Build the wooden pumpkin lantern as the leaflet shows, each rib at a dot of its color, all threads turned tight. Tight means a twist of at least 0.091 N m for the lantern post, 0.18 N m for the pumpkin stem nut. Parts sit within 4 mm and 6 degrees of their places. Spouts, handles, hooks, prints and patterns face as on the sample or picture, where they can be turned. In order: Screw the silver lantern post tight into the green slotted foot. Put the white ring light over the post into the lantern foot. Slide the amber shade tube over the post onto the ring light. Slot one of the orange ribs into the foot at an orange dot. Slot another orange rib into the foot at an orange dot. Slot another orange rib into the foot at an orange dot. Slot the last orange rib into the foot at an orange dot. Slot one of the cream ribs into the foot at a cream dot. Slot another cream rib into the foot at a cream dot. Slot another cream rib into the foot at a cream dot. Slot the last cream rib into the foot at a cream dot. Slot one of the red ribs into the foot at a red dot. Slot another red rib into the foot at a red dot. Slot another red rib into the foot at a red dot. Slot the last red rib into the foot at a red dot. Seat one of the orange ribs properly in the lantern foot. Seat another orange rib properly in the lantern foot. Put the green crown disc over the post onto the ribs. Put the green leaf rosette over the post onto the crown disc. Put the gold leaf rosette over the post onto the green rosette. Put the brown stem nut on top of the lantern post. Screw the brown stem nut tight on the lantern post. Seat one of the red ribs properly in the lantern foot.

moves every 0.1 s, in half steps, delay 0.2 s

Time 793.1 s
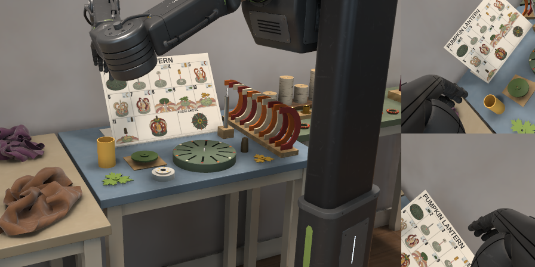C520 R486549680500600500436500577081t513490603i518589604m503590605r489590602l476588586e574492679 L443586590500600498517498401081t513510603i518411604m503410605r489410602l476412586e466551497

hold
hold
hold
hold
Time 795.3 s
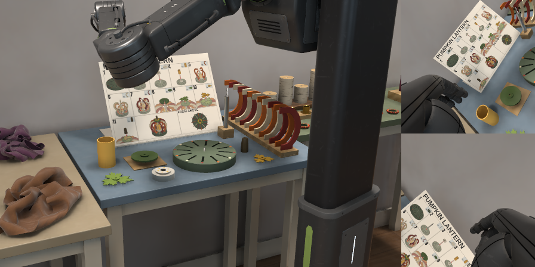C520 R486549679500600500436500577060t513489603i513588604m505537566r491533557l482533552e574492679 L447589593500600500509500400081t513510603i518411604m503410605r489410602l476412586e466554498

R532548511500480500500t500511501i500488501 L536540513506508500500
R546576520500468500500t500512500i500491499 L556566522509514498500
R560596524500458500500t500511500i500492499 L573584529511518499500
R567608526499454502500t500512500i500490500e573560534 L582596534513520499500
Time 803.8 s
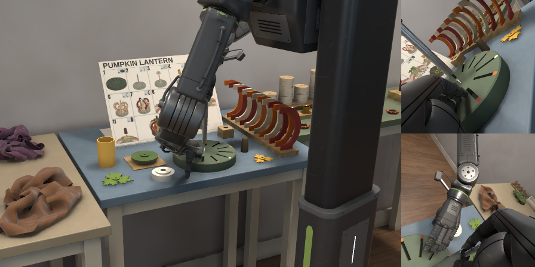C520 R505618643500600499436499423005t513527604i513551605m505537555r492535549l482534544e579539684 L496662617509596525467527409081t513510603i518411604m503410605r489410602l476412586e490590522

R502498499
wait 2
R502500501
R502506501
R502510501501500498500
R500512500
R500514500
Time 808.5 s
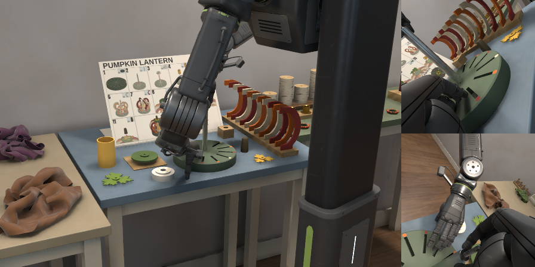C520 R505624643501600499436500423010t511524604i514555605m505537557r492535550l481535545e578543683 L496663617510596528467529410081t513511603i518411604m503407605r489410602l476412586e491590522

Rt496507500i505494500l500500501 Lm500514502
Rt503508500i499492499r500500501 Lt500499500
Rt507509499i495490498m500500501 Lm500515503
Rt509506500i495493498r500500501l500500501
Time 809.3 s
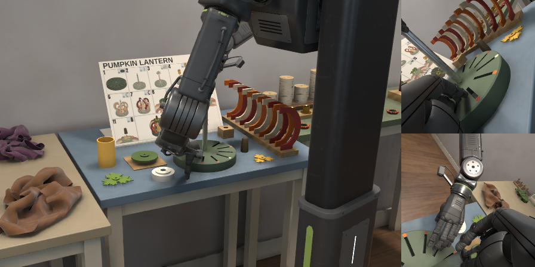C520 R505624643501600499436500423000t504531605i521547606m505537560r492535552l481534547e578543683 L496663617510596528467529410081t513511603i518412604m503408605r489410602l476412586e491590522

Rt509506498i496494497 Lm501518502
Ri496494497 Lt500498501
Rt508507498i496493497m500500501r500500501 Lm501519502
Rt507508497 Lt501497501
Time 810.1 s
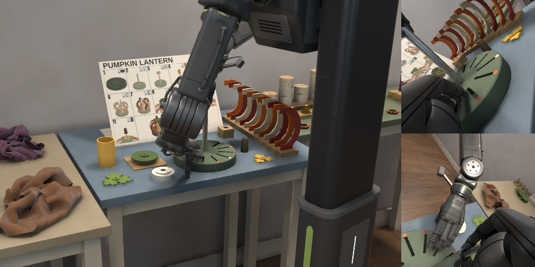C520 R505624643501600499436500423005t512527604i513552606m505537561r492535553l481534547e578543683 L496663617510596528467529410081t513509603i518410604m503408605r489410602l476412586e491590522

Rt494498500i505502500 Lt500501500
Rt490502500i510498500 Lm501520502
Rt488505500i511495500 Lm501521502
Rt492507499i507494499
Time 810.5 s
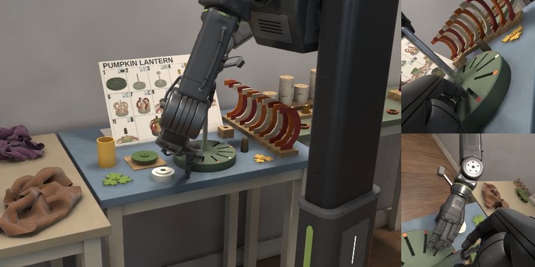C520 R505624643501600499436500423011t510523605i516555606m505537561r492535553l481534547e578543683 L496663617510596528467530410081t513510603i518410604m503409605r489410602l476412586e491590522

Rt499508500i501493499 Li499501500
Rt505509499i496491498
Rt508509499i495491498 Lm500522502
Rt508505499i496494498
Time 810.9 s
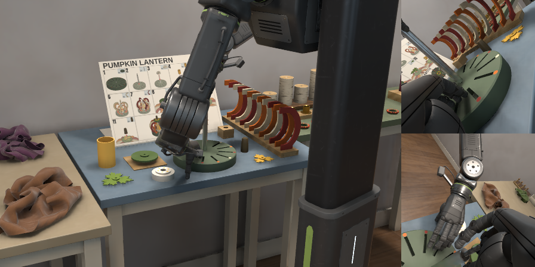C520 R505624643501600499436500423000t501530604i524548605m505537561r492535553l481534547e578543683 L496663617510596528467530410081t513511603i517411604m503409605r489410602l476412586e491590522

hold
Rt507504499i496495498 Li501501500
Rt508504499 Lm501523502
Rt508505498i495494497
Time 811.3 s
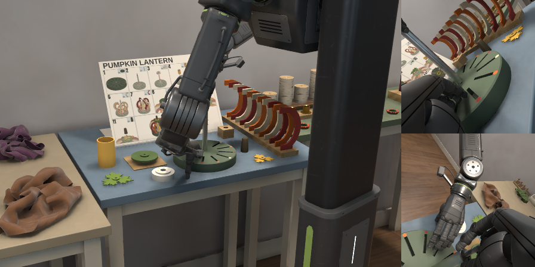C520 R505624643501600499436500423000t504531604i521548605m505537561r492535553l481534547e578543683 L496663617510596528467530410081t513511603i517411604m503409605r489410602l476412586e491590522

Rt509506498 Li500502501
Ri496493497 Li500503501
Rt508507497 Lm500524502
Rt507508497 Li500503501
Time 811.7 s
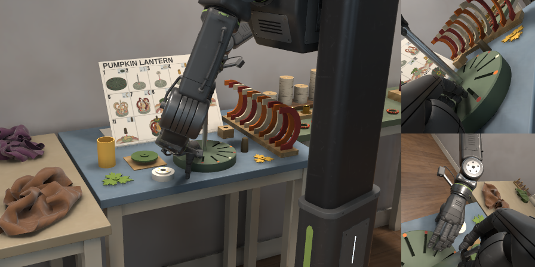C520 R505624643501600499436500423003t508528604i517551605m505537561r492535553l481534547e578543683 L496663617510596528467530410081t513511603i518412604m503409605r489410602l476412586e491590522

Rt503498500i498501500 Li500503501
Rt502495500i498504500 Li500504501
Rt501495500i499504500 Li500506501
Rt497497500i503503500 Li500506502m501524502
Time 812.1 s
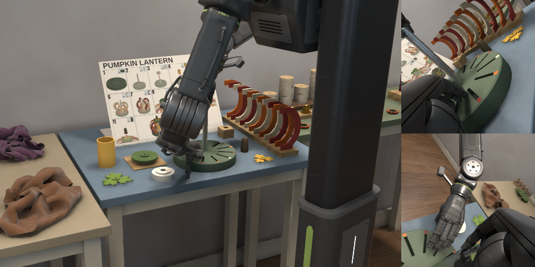C520 R505624643501600499436500423006t512527604i513552606m505537561r492535553l481534547e578543683 L496663617510595528467530410081t513511603i518413605m503410605r489410602l476412586e491590522

Rt491500500i508499500 Li500508502
Rt488504500i511496500 Li500508502
Rt489506500i509494500 Li500506501
Rt496507500i504493499 Li500506501
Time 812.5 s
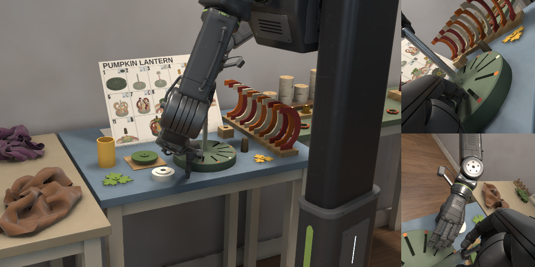C520 R505624643501600499436500423010t508523604i518555606m505537561r492535553l481534547e578543683 L496663618510595528467530410081t513511603i518415605m503411605r489410602l476412586e491590522

Rt503509499i498492498 Li500507501
Rt508510499i495491498
Rt508506499
Ri496494498 Li499507502m500522501
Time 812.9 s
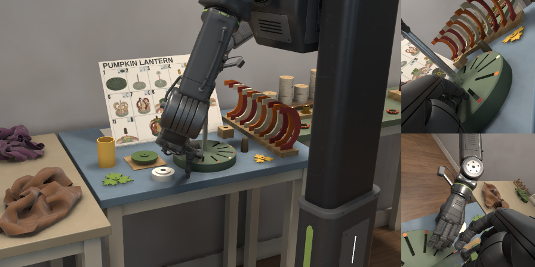C520 R505624643501600499436500423000t502532604i523547605m505537561r492535553l481534547e578543683 L496663618510595528467530410081t513511603i518416605m503411606r489410602l476412586e491590522

Rt507504499 Li499508502
Rt508504499i496495497
Ri495494497 Lm501522501
Rt508505498 Lm501521501
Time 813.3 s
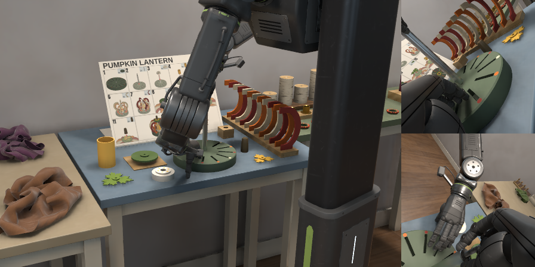C520 R505624643501600499436500423000t504531604i521548606m505537561r492535553l481534547e578543683 L496662617510595528467530410081t513511603i517416606m503411606r489410602l476412586e491590522

Rt509506497i496493497
Ri497492497 Lm501520501
R500500500
Rt503499500i498500500 Lm501519501
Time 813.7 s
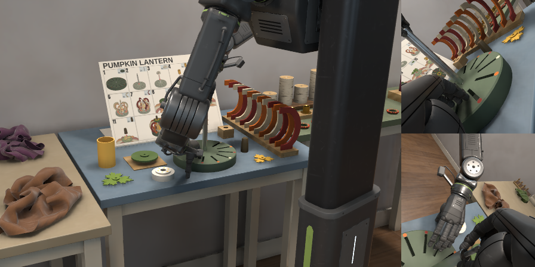C520 R505624643501600499436500423003t510528604i515551605m505537561r492535553l481534547e578543683 L496662617510595528467530410081t513511603i517416606m503412605r489410602l476412586e491590522

Rt502496500i499503500
Rt501495500i499504500 Lm500518502
Rt498496500i501503500 Lm500517502
Rt493499500i506501500
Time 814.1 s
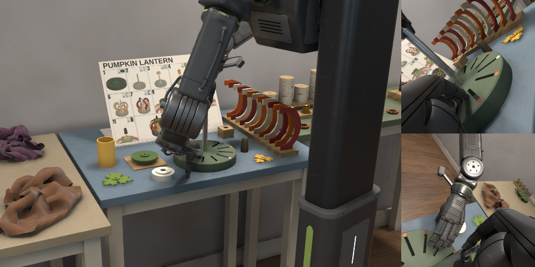C520 R505624643501600499436500423007t513526604i513554606m505537561r492535553l481534547e578543683 L496662617510595528467530410081t513511603i517417606m504413605r489410602l476412586e491590522

Rt489503500i511497500 Li500508501m501516502
Rt488506500i511494500
Rt493507500i506493499 Lm501515502
Rt501508500i500492499
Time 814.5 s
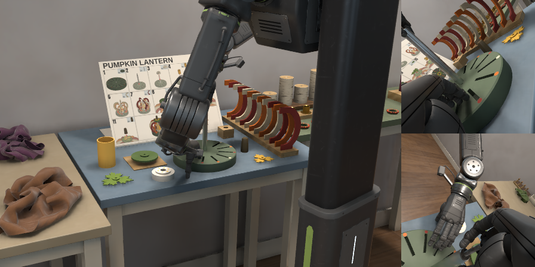C520 R505624643501600499436500423009t505524604i521554606m505537561r492535553l481534547e578543683 L496662617510595528467530410081t513511603i517417606m504413605r489410602l476412586e491590522

Rt507509499i496491498 Lm500514502
Rt508509499i495491498
Rt507504499i496494498 Lm500513502
Ri496495498
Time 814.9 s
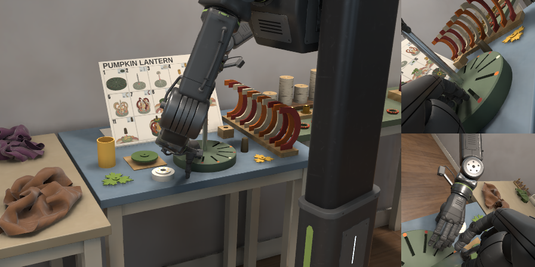C520 R505624643501600499436500423000t503532604i523547605m505537561r492535553l481534547e578543683 L496662617510595528467530410081t513511603i517417606m504412605r489410602l476412586e491590522

Rt508504499i496495497
Ri496495497 Lm500512502
Rt508505498i495494497
Rt508506498
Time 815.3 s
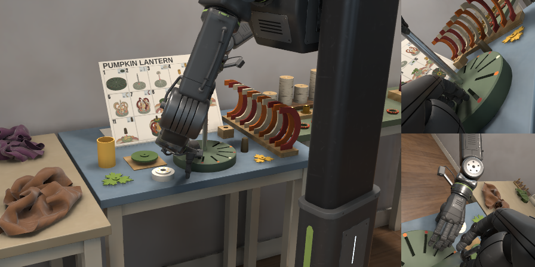C520 R505624643501600499436500423000t505530604i520549605m505537561r492535553l481534547e578543683 L496662617510595528467530410081t513511603i517417606m504412606r489410602l476412586e491590522

Rt508506497i496492497 Lm500511502
Rt507508497
hold
Rt503498500i499502500 Lm500510502
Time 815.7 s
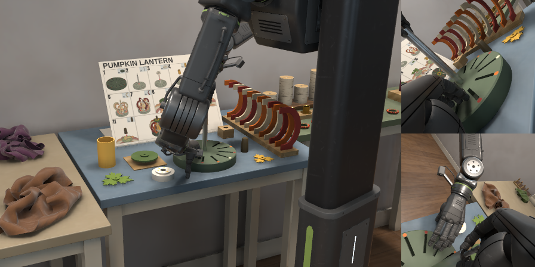C520 R505624643501600499436500423004t510528604i515551605m505537561r492535553l481534547e578543683 L496662617510595528467530410081t513511603i517417606m504412606r489410602l476412586e491590522

Rt502495500i499505500
Rt500495500
Rt495497500i503502500
Rt490501500i509499500 Lm500509502
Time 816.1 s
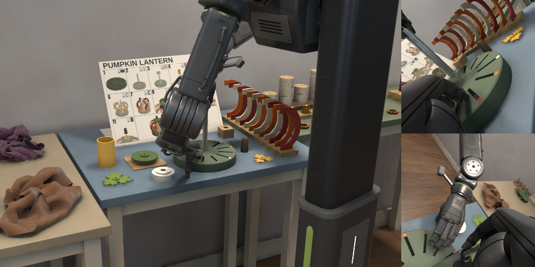C520 R505624643501600499436500423008t513525604i513554605m505537561r492535553l481534547e578543683 L496662617510595528467530410081t513511603i517417605m504412606r489410602l476412586e491590522

Rt488505500i511495500
Rt491507500i508494500
Rt498507500i503493499 Lm500508502
Rt504509499i497491498
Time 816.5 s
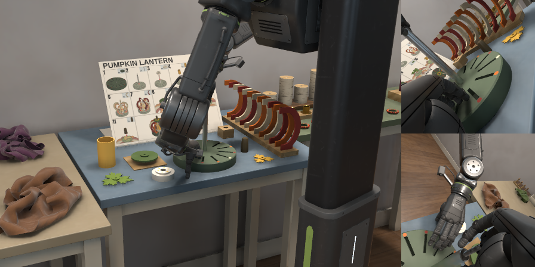C520 R505624643501600499436500423007t503525604i523553606m505537561r492535553l481534547e578543683 L496662617510595528467530410081t513511603i517417605m504412606r489410602l476412586e491590522

Rt508509499i495490498
Rt508505500i496494499
Ri496495498 Lm499508502
Rt507504499
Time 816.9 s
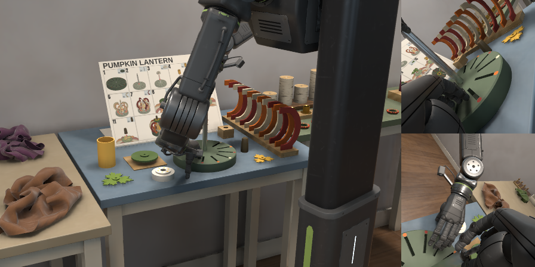C520 R505624643501600499436500423000t503532604i522547605m505537561r492535553l481534547e578543683 L496662617510595528467530410081t513511603i517417605m504411606r489410602l476412586e491590522

Rt508505498i496495497 Lm499507502
Rt508505498i496494497
Rt509505498i496494497
Rt509506498i496493498 Lm500507501
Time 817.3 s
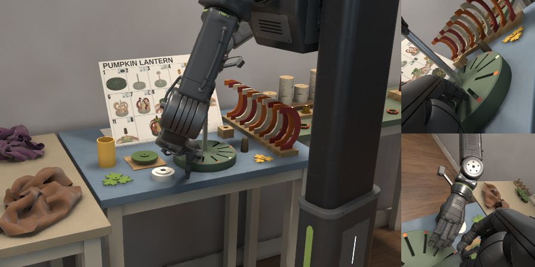C520 R505624643501600499436500423000t505530604i520549605m505537561r492535553l481534547e578543683 L496662617510595528467530410081t513511603i517417605m503411606r489410602l476412586e491590522

Li501508502
Rt507508497i498492497 Lm500507501
Rt503499500i498501500
Rt502496500i498504500 Lm499507502
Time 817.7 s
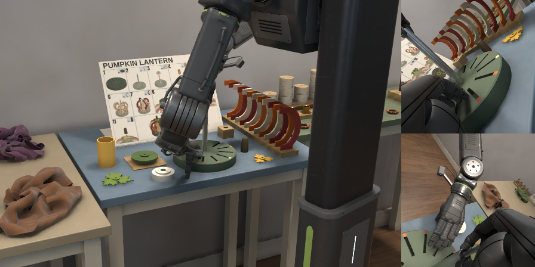C520 R505624643501600499436500423004t511528605i515551606m505537561r492535553l481534547e578543683 L496663617510595528467530410081t513511603i518416605m504411605r489410602l476412586e491590522

Rt501495500i499504500
Rt497496500i502503500 Lm499506502
Rt492499500i507500500
Rt488504500i511497500
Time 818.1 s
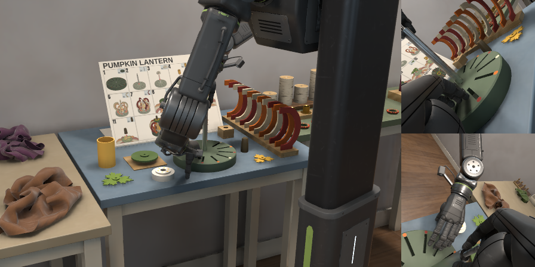C520 R505624643501600499436500423008t513524605i513554606m505537561r492535553l481534547e578543683 L496663617510595528467530410081t513511603i518416606m503411605r489410602l476412586e491590522

Rt489506500i510494500
Rt495507499i505494499 Li500509502
Rt502508499i499492498
Rt507509499i495491498
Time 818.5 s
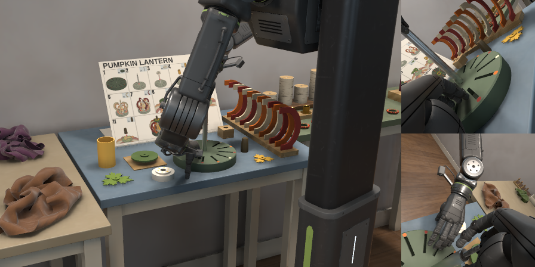C520 R505624643501600499436500423005t501526605i524551606m505537561r492535553l481534547e578543683 L496663617510595528467530410081t513511603i518416606m503411605r489410602l476412586e491590522

Rt508506500i495493498
hold
Rt507504499 Li500508501
Rt508505499i497495498
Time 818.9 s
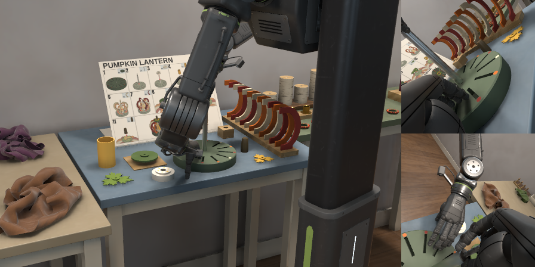C520 R505624643501600499436500423000t504531604i522547605m505537561r492535553l481534547e578543683 L496663617510595528467530410081t513511603i517416606m503410605r489410602l476412586e491590522

Rt508505498i496495497
Rt509505498i495494497
Ri495494497 Li500508502
Rt508507498 Li500509502
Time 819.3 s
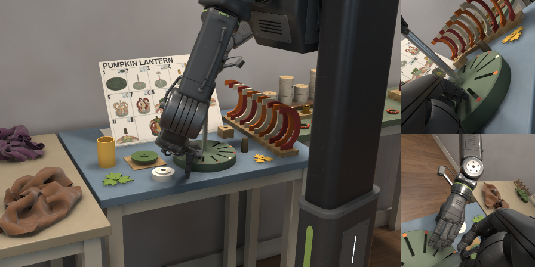C520 R505624643501600499436500423001t506530604i519549605m505537561r492535553l481534547e578543683 L496663617510595528467530410081t513511603i517416605m503411605r489410602l476412586e491590522

Rt507508498i498492498
Rt504499500i498500500
Rt503497500i498502500
Rt502495500i499504500
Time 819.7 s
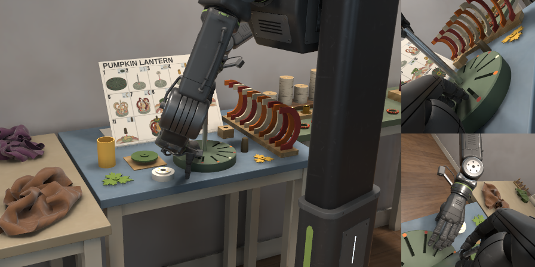C520 R505624643501600499436500423004t510528605i514551605m505537561r492535553l481534547e578543683 L496663617510595528467530410081t513511603i517416605m503410605r489410602l476412586e491590522

Rt500496500i501503500
Rt494498500i505502500
Rt489502500i509498500
Rt488505500i511495500
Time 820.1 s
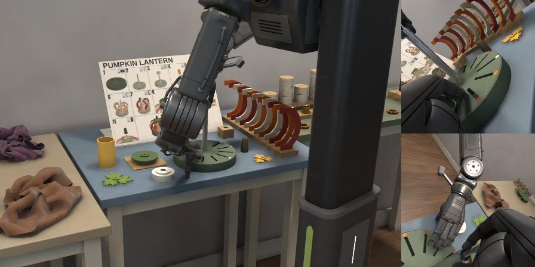C520 R505624643501600499436500423010t513523605i513555606m505537561r492535553l481534547e578543683 L496663617510595528467530410081t513511603i517416605m503411605r489410602l476412586e491590522

Rt492507499i507494499 Li501509502m499505502
Rt499508499i501493499
Rt505509499i496491498
Rt508509499i495491498
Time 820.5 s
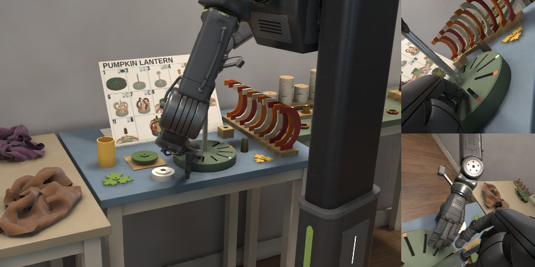C520 R505624643501600499436500423003t500528604i524550605m505537561r492535553l481534547e578543683 L496663617510595528467530410081t513511603i517416606m503410605r489410602l476412586e491590522

Rt507505500i496494499
Rt507504499i497495498 Lm499506501
Rt508504499i497495498
Ri496495497
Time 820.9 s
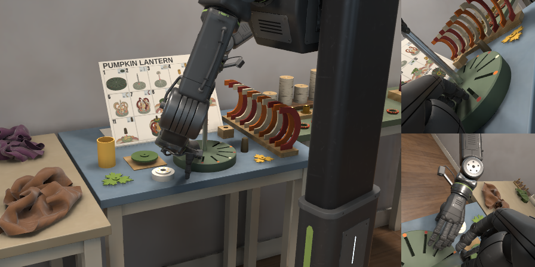C520 R505624643501600499436500423000t503532604i521547606m505537561r492535553l481534547e578543683 L496663617510595528467530410081t513511603i518416606m503410605r489410602l476412586e491590522

Rt509505498i496494497
Ri496494497
Rt508507497i496493497
Rt508507497
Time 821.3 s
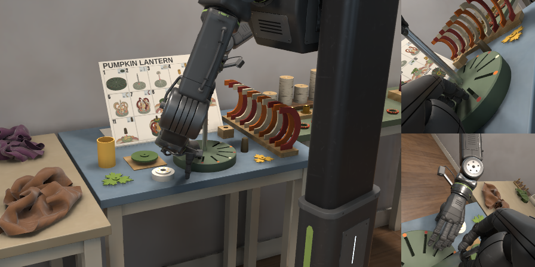C520 R505624643501600499436500423002t507529604i518550606m505537561r492535553l481534547e578543683 L496663617510595528467530410081t513511603i518416606m503410605r489410602l476412586e491590522

hold
Rt503498500i499501500
Rt502495500i499504500
Rt501495500i499504500 Lm499505502
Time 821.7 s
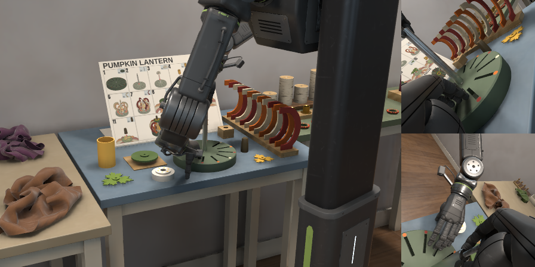C520 R505624643501600499436500423004t512527604i513551605m505537561r492535553l481534547e578543683 L496663617510595528467530410081t513511603i518416606m503410605r489410602l476412586e491590522

Rt497497500i503503500
Rt491501500i508500500 Li500509502
Rt488504500i511496500
Rt489506500i509494500
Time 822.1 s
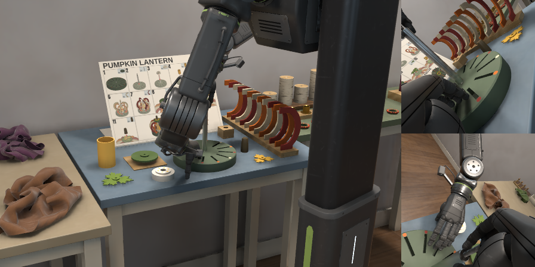C520 R505624643501600499436500423011t511523604i514555605m505537561r492535553l481534547e578543683 L496663617510595528467530410081t513511603i518416606m503410605r489410602l476412586e491590522

Rt496507500i504493499
Rt503509500i498492499
Rt508510499i495491498 Li500508501m500505501
Rt508506499
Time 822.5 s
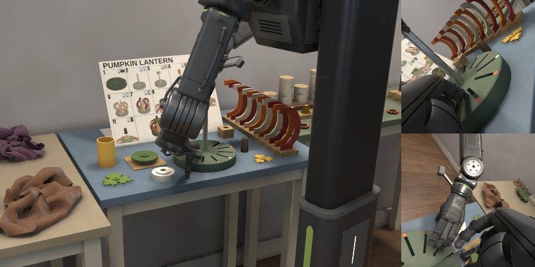C520 R505624643501600499436500423001t500529604i524549605m505537561r492535553l481534547e578543683 L496663617510595528467530410081t513511603i517416606m503410605r489410602l476412586e491590522

Rt507504499i496495498
Rt507504499 Li500509502
Rt508504499i496495498 Li500511503
Rt508505498i496494497
